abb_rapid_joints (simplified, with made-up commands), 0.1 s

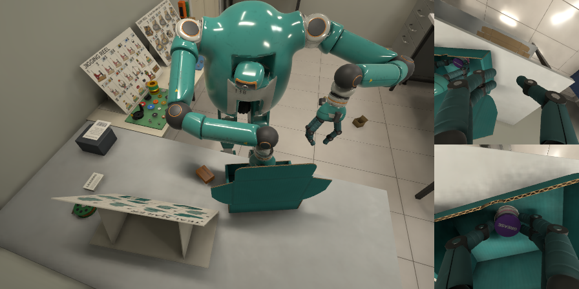R joints 73 24 -65 86 67 -91 -5, 442 3 821, 0 1 -100, 21 98 1, 39, tips 0 -28 145, 12 27 146, -12 28 147. L joints 51 68 -33 132 76 -93 -23, 381 214 957, 21 -13 -97, 2 99 -13, 34, tips 0 26 145, 12 -25 147, -12 -25 146. Torso joints 479. Base. Camera 894 -148 1580, -64 -1 -77, 4 100 -4
T_ROB_R: MoveAbsJ [72.6,24.0,-65.0,86.1,66.6,-91.0,-5.4], v10, fine, tool0;
T_ROB_R: g_MoveTo 38.6;
T_ROB_R: Set_thumb [0.0,-27.8,145.3];
T_ROB_R: Set_index [11.5,27.5,146.3];
T_ROB_R: Set_middle [-11.5,28.2,146.5];
T_ROB_L: MoveAbsJ [51.0,67.5,-32.5,132.3,76.4,-93.5,-22.7], v10, fine, tool0;
T_ROB_L: g_MoveTo 33.9;
T_ROB_L: Set_thumb [0.0,25.7,145.3];
T_ROB_L: Set_index [11.5,-25.4,146.9];
T_ROB_L: Set_middle [-11.5,-25.2,146.5];
Set_torso [479.4];
Set_base [0.0,0.0,0.0];

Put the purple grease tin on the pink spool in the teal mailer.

T_ROB_R: g_MoveTo 43.8;
T_ROB_R: Set_thumb [0.0,-31.3,145.3];
T_ROB_R: Set_index [11.5,31.0,146.3];
T_ROB_R: Set_middle [-11.5,31.7,146.5];
T_ROB_L: g_MoveTo 33.8;
T_ROB_L: Set_thumb [0.0,25.6,144.9];
T_ROB_L: Set_index [11.5,-25.0,146.9];
T_ROB_L: Set_middle [-11.5,-25.7,146.4];
Set_base [0.0,0.2,0.0];
